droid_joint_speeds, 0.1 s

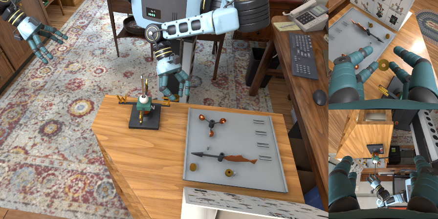R joints 117 77 -113 88 -44 94 1, 428 -333 1068, -14 63 -76, -98 -21 0, 112, tips 19 -66 131, 19 66 131, -19 66 131, -19 -66 131. L joints 113 28 -115 124 70 -103 -129, 444 173 1006, 48 52 -71, 74 -67 1, 37, tips 19 27 131, 19 -27 131, -19 -17 132, -19 19 133. Torso joints 693. Base. Camera 1004 319 1584, -62 -22 -75, -34 94 1

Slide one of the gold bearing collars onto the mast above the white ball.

[-0.01, 0.00, 0.00, 0.01, 0.00, -0.01, 0.00, 0.00, 0.000, 0.000, 0.000, 0.000, 0.000, 0.000, 0.000, 0.000, 0.000, 0.000, 0.000, 0.000, 0.45, -0.35, 0.20, 0.09, 0.30, 0.24, -0.30, 0.66, 0.000, 0.000, 0.000, 0.000, 0.000, 0.000, 0.000, 0.000, 0.000, 0.000, 0.000, 0.000, 0.006, 0.000, 0.000, 0.00]
